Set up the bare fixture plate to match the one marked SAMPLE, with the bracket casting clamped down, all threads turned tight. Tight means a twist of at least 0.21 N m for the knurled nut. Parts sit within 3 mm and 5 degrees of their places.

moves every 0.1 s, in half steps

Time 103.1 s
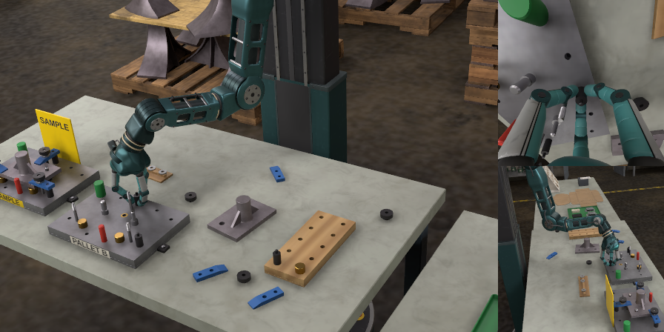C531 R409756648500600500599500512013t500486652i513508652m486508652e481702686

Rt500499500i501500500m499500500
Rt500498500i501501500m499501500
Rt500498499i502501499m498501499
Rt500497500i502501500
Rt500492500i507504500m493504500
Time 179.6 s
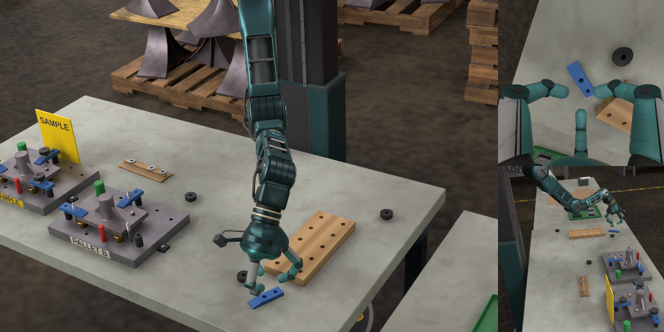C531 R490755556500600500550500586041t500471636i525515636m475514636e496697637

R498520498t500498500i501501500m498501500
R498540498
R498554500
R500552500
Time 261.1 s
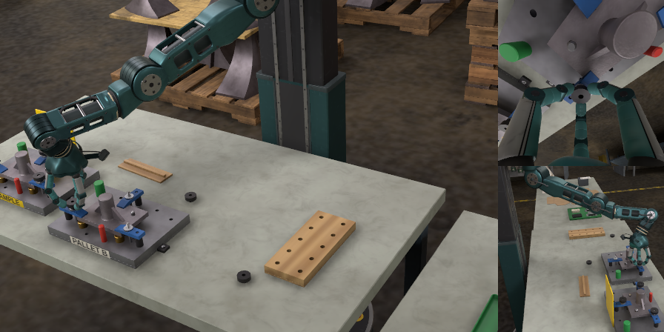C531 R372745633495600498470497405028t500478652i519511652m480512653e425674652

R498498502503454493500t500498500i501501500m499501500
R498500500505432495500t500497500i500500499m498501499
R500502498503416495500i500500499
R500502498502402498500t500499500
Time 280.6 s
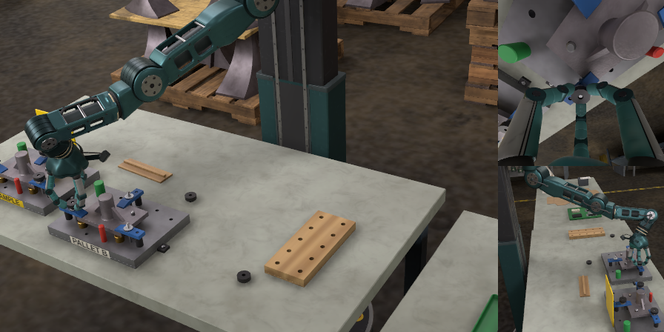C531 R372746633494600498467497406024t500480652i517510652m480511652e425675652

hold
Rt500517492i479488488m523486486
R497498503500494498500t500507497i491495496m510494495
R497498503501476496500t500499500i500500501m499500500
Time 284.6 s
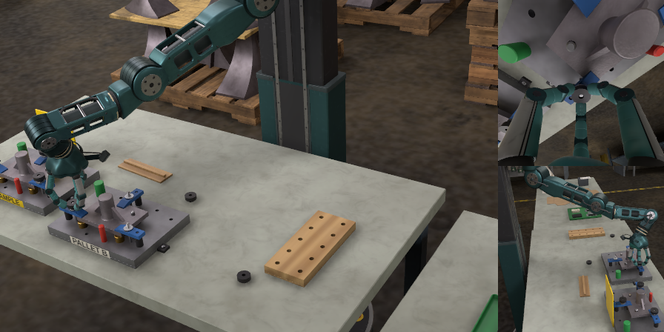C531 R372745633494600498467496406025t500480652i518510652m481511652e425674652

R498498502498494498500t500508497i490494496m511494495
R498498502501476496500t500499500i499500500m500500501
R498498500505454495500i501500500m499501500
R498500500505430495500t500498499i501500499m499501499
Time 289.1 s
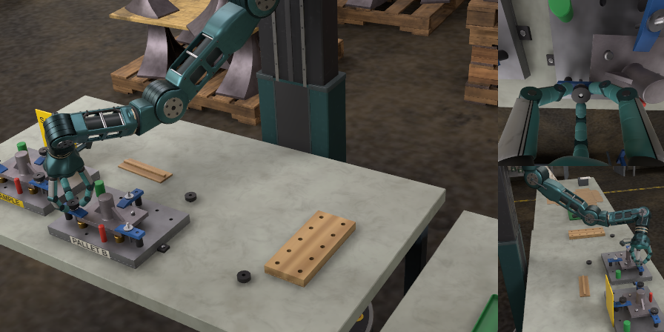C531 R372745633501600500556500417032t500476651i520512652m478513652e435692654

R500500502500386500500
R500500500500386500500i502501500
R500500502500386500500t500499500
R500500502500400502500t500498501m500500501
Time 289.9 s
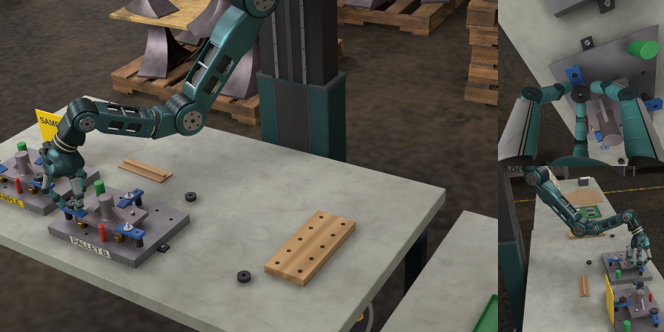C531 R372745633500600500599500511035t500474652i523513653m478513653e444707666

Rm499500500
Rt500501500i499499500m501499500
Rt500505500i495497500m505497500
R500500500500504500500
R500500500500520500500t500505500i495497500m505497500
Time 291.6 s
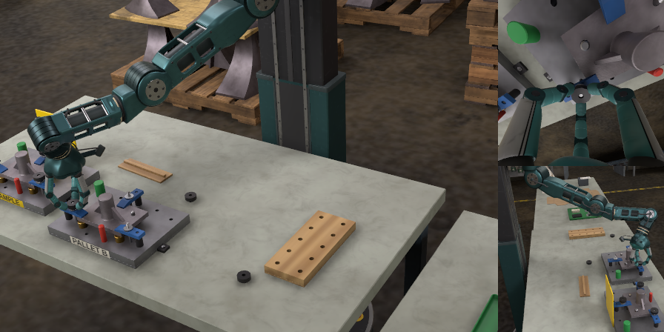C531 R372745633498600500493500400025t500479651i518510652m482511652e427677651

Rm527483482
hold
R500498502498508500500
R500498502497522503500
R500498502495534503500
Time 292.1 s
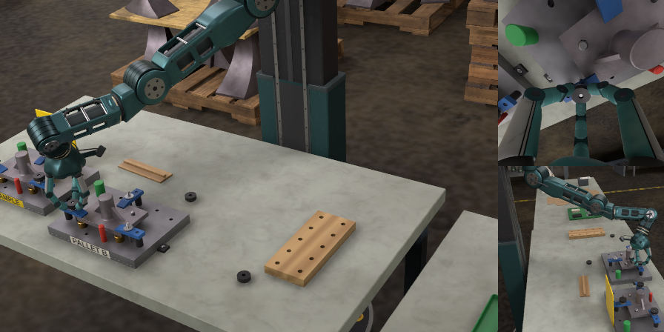C531 R372745633497600499488499401025t500479651i518510652m481511652e426676651

R500498502495540505500
R500498502497534505500
R498498502497520503500
hold
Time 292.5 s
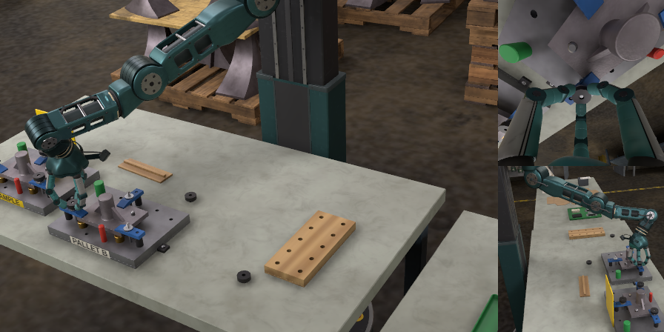C531 R372745633495600498468496405025t500482651i518510652m480512653e425674652

Rt500517491m529482481
hold
Rt500508496i486492493m516491492
R496498499500498500500t500501500i499500500m501500500
R496498499502486500500t500499500i501500500m499500500
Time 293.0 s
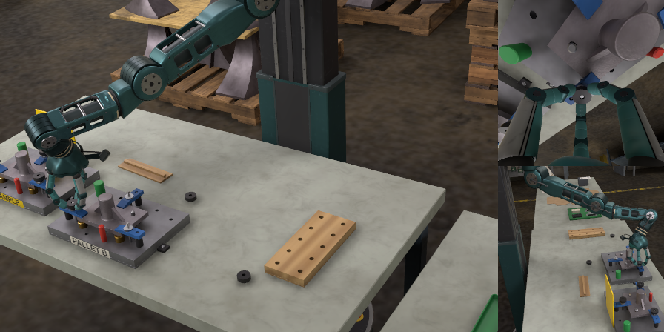C531 R372745634495600498468496405026t500481651i519511652m479512653e424673652

R496498499503466497500t500498500i501500500m499501500
R497500497503442495500t500498499i500500499m499501499
R497500497503422493500t500498499i501500499m498501499
R500502498503410495500t500498500m498501500
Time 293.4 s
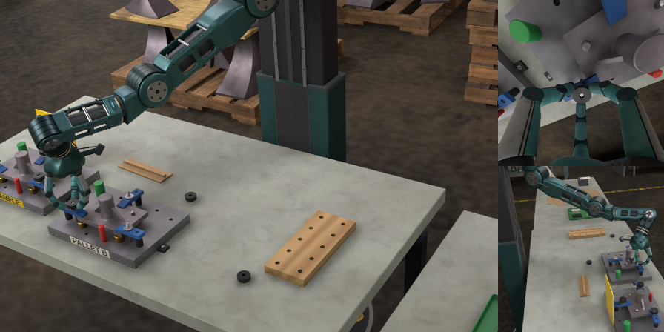C531 R372745633499600499504499400031t500478651i521512652m478513653e428681652

R500500498503398497500
R502502500502388500500
R502500502500396500500
R502500502500416502500
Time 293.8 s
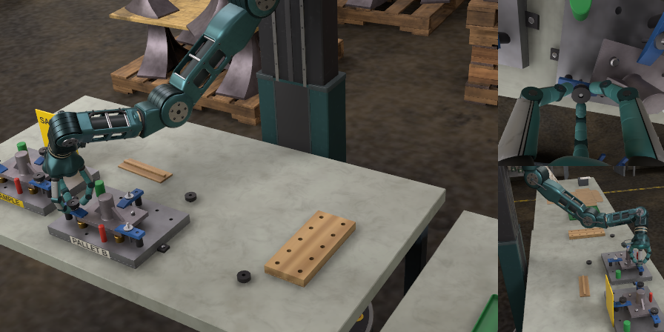C531 R372745633501600500570500428033t500477651i521512652m476514653e438697657

R500500500500450502500t500501500
R500502500500478500500
hold
hold
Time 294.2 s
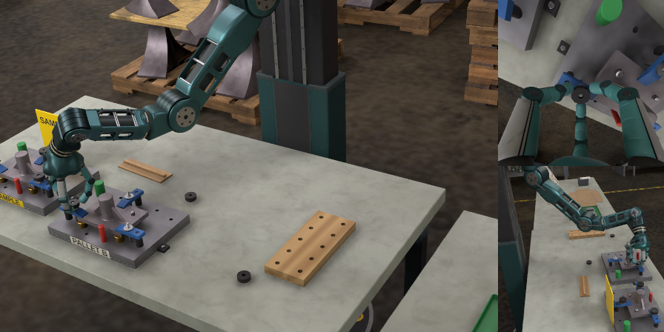C531 R372745633500600501585500447033t500477651i521512652m476514653e441701659

hold
hold
R502500500500502500500t500497502i498499501m505497500
R502500500500508500500i497498501
R500500500500522500500t500498501m506497500
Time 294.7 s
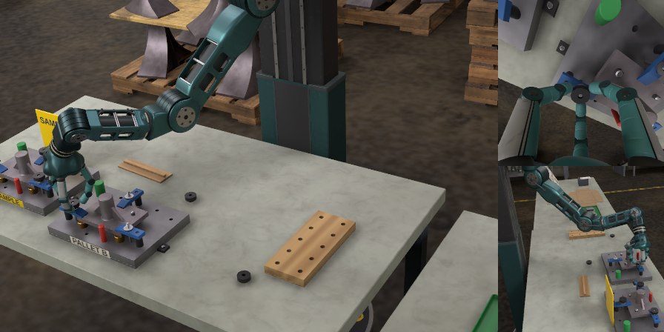C531 R372745633500600500583500445032t500475653i520512653m479512653e441701659

R500498500500540500500i496497500m502499499
R500500500500564500500t500504499i497498499m505497498
R498500500500586500500t500511496i488493494m514492493
R498500500500598500500t500518492i479488487m524486486
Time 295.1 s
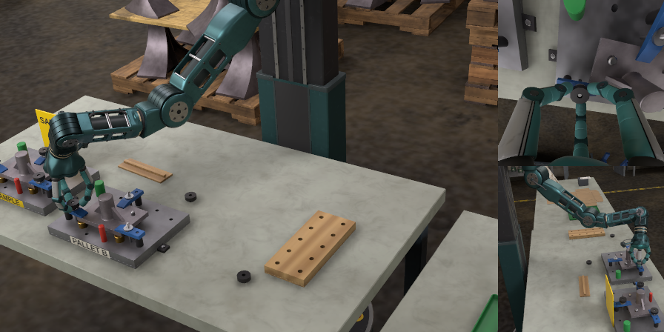C531 R372745633500600500553500415027t500477652i518510652m481511653e436693655

R498498502500598502500t500522489i473485482m529483481
R500498502500584502500t500519491i476486484m525485484
R499496504498564502500t500521489i475486483m528484481
R499496504498536502500i476486484m528484482
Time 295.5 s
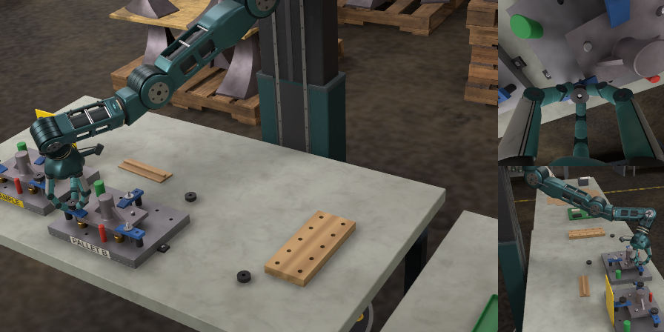C531 R372746633499600500498500400024t500478652i516509651m481511652e427678651

hold
R499496504500504500500t500520490
hold
hold
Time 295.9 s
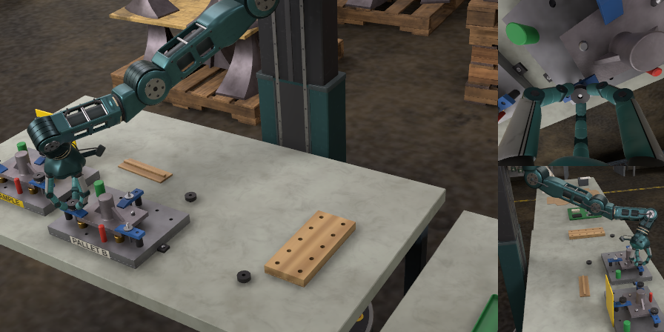C531 R372745633499600500493500400025t500479651i516509651m481511652e426677651

R499498504498516502500
R499498504497528505500
R499498504495538505500
R499498504495538505500
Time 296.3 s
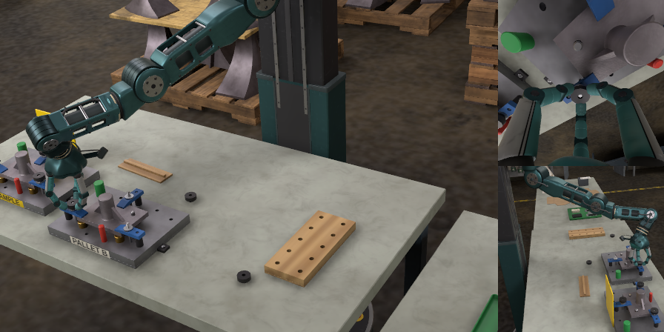C531 R372745633496600498478498402025t500479651i516509651m481511653e425675651

R497498505497528505500
hold
hold
R497498507i477488485m529484481
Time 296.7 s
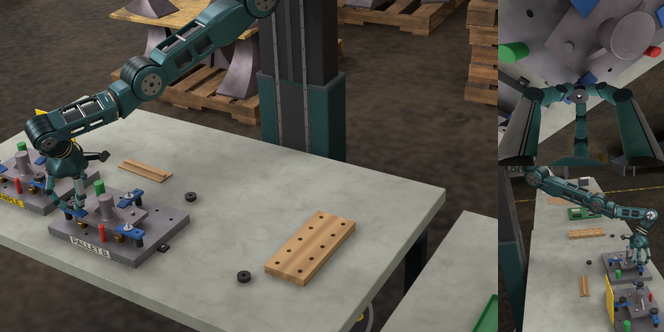C531 R372745632494600498467496406025t500478651i515509651m481511653e425674651

hold
Rt500516493i482491490m523487487
R497498507500500500500t500506498i494497497m508495496
R497498507500496500500t500499500i501500500m499500500
R497498507502482498500t500499500
R497500505503464495500t500498500i500500499m499501500
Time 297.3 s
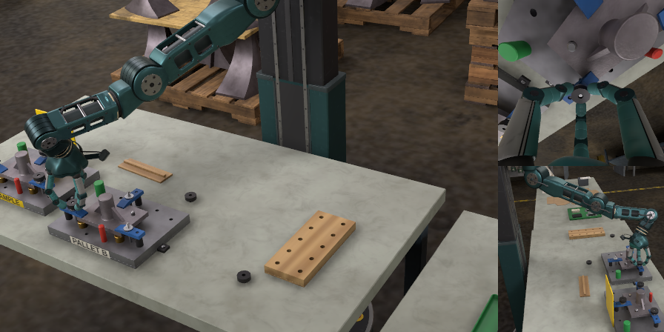C531 R372745633495600498472497404029t500477652i519511652m479512653e425674651

R496500501505436493500t500497500i500500499m499501500
R498502498505418493500t500499500i499499499
R500500500503422497500i498499499
R500500502502440500500i498499499
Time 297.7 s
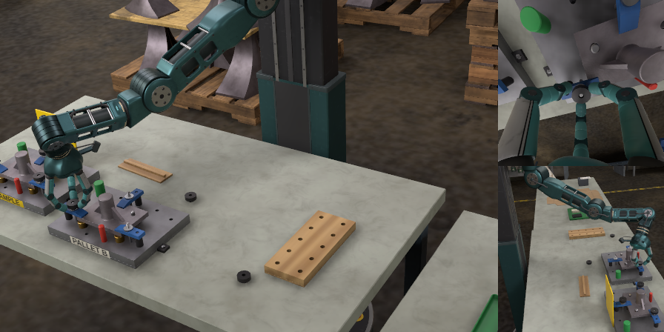C531 R372745633500600500520500402032t500475652i520511652m478513653e430684652

R500500500500466502500
Ri498499499
Ri498499499
Ri498499499
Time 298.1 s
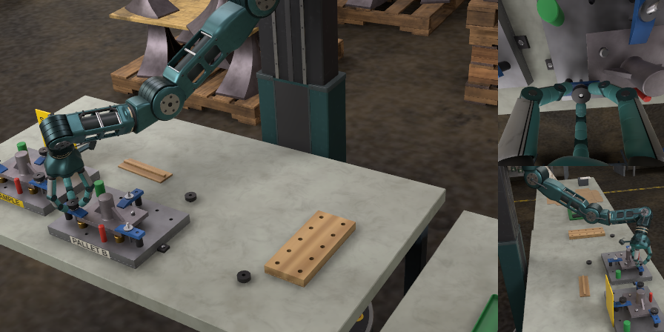C531 R372745633500600500535500406032t500476652i519511651m477513653e433689653

R500500500i497498499
hold
Rt500496500i503502500m496502499
Ri505503500
Rt500496500i507504500
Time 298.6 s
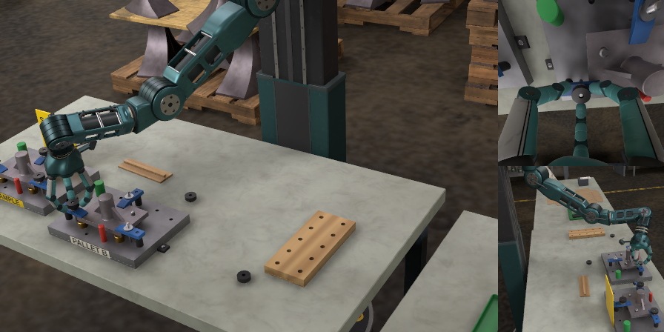C531 R372745633500600500535500406038t500472652i522513651m475515653e433689653

Rt500498501i505503501m499501500
hold
hold
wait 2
R500496500
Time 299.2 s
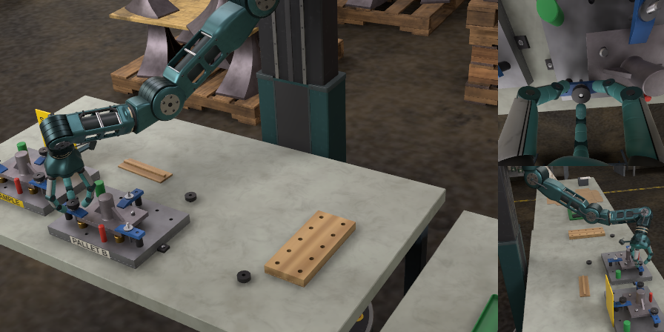C531 R372745633500600500535500406043t500471653i526515652m474515653e433689653

R500484500e498482498
R500470500e498466498
R500454500e498452498
R502446500e500452500
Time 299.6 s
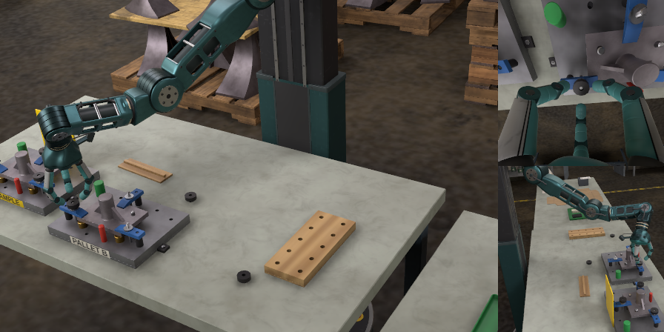C531 R372738633500600500535500406043t500471653i526515652m474515653e433683653

R500440500e498450500
R500446500e498452500
R500452500e498452500
R500454500e498452500
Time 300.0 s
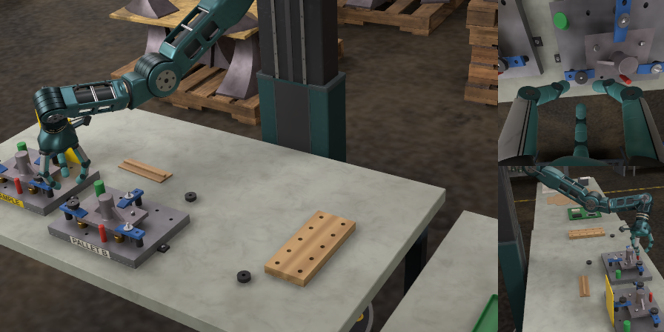C531 R372727633500600500535500406043t500471653i526515652m474515653e433673653

R500454500e500452500
R500456500e500452500
R500466500e500454500
R500482500
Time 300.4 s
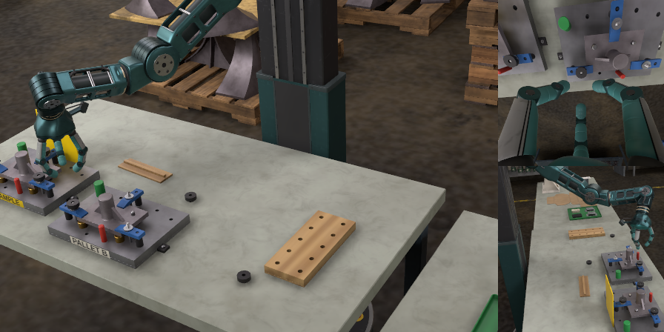C531 R372719633500600500535500406043t500471653i526515652m474515653e433664653

hold
hold
R500498500
hold
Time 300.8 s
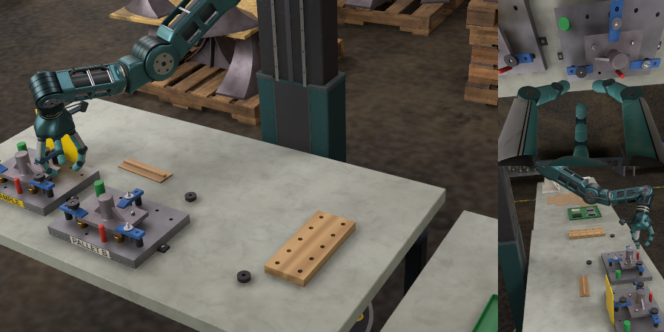C531 R372719633500600500535500406043t500471653i526515652m474515653e433663653

hold
R515504505500496500500
R536512512500492498500
R563522523500488498500
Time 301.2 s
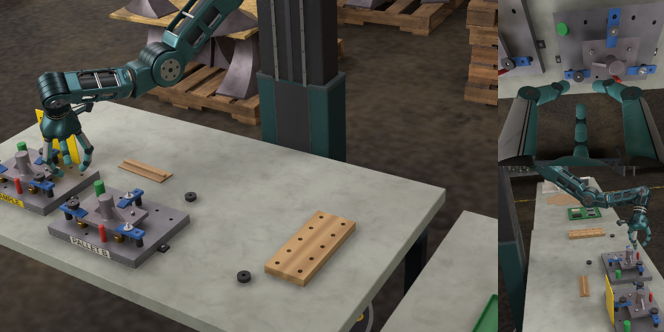C531 R376720635500600500538500408043t500471653i526515652m474515653e436668655

R581526531500484500500
R596530536500480500500
R601532539502478500500
R603534538502478500500
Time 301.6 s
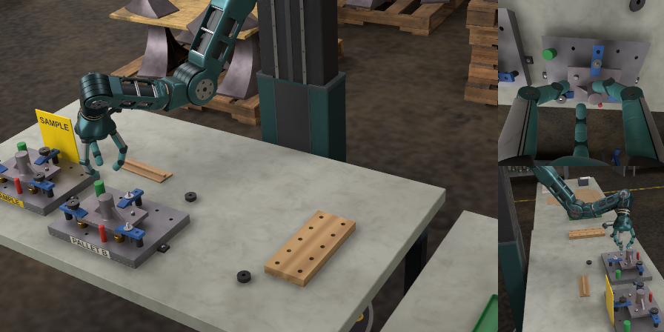C531 R396727642500600500551500414043t500471653i526515652m474515653e453686664

R601534537500480500500
R601534537500480498500
R601534539500478498500
R601534539502478498500
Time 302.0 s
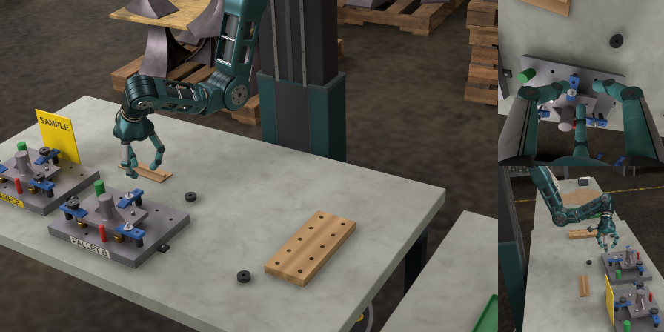C531 R414733648500600500562500421043t500471653i526515652m474515653e472697675

R601534537502478500500
R596536536500480500500
R592542535500482498500
R574546528500484498500
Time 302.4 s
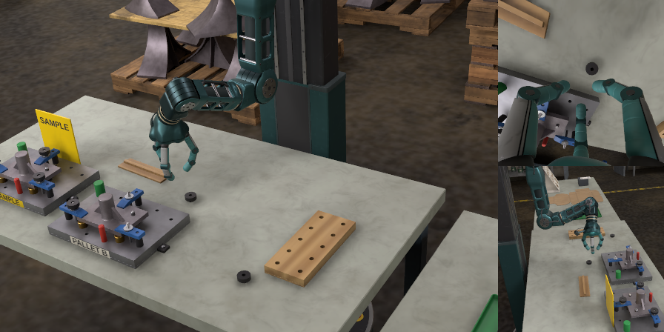C531 R436742657500600501573500432043t500471653i526515652m474515653e490701690

R551548519500488498500
R527542510
R511532504
R502520500
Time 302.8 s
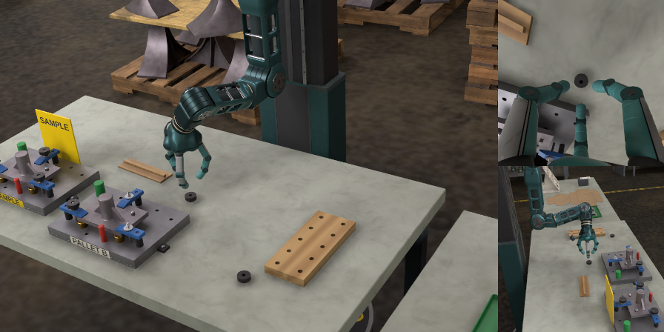C531 R441749658500600500576500435043t500471653i526515652m474515653e496701697

R500514500
hold
hold
hold
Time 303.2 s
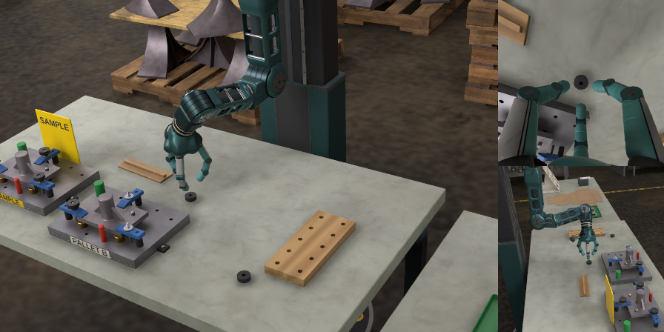C531 R442750659500600500576500435043t500471653i526515652m474515653e496701698

hold
R498500498
hold
R498500498
hold
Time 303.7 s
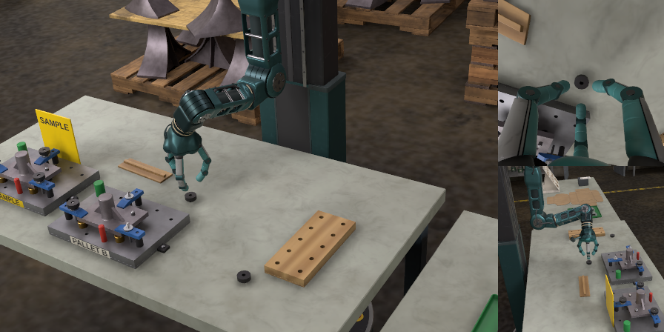C531 R441751658500600500576500435043t500471653i526515652m474515653e496701697

hold
R500518500
R502536500
R502546500
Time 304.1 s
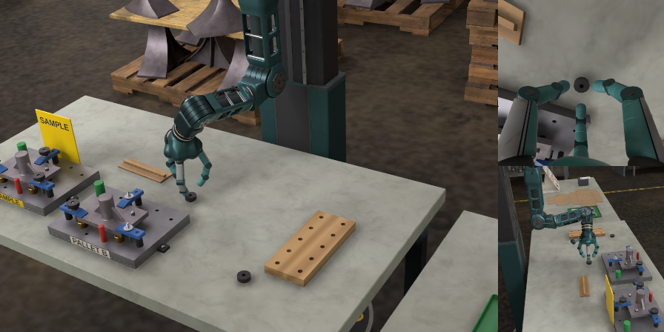C531 R441755658501600500576500435043t500471653i526515652m474515653e496701698

R500544500
R500534500
R500524500
R500512500
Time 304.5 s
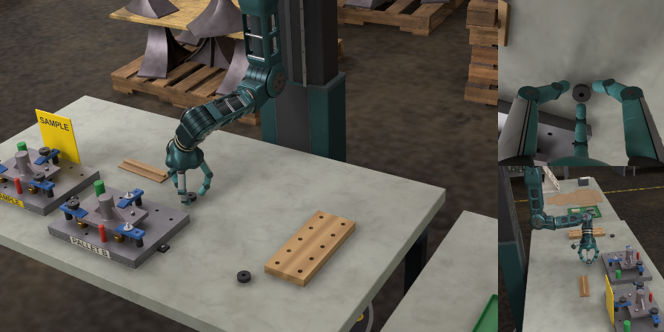C531 R441762658500600500576500435043t500471653i526515652m474515653e496701698

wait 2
Rt500503500i498499501m503498500
Rt500509500i494496501m508496500
Rt500506500i495497500m505497500
Rt500505498i494496497m506496497
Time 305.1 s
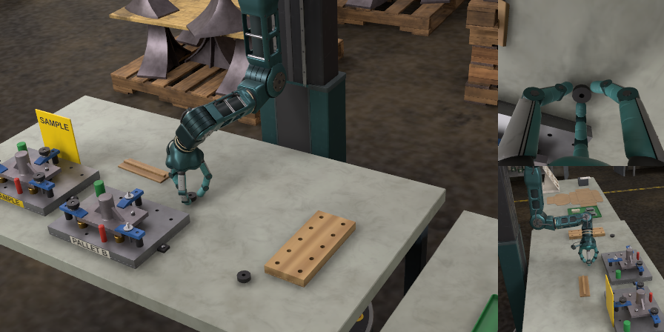C531 R441762658500600500576500435034t500476653i523513653m478513653e496701698

Rt500502500i497499500m502499500
Rt500501500i499499500m501499500
Rt500506498i493496498m507496498
Rt500511495i487492493m514492493
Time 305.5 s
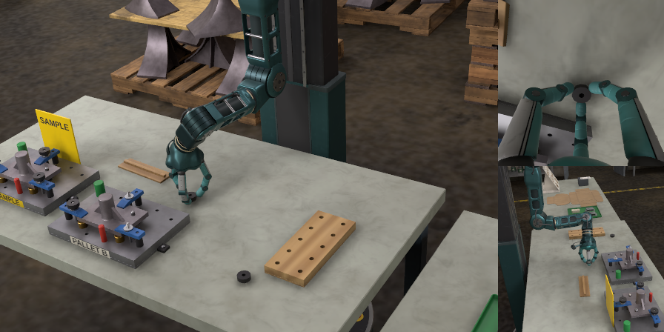C531 R441762658500600500576500435029t500478652i520512653m480512653e496701698

R500496500t500513494i483490491m517490491
R500480498500498500500i484491492
R496460493500496500500
R487446478500484500500m515491492
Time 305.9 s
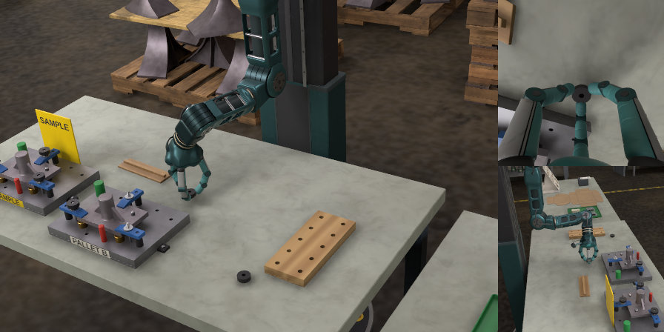C531 R441758658500600500577500436026t500480652i519511652m481511652e496701698

R476444465500474500500
R468450450500464500500
R464456440500458500500
R461460437500454500500
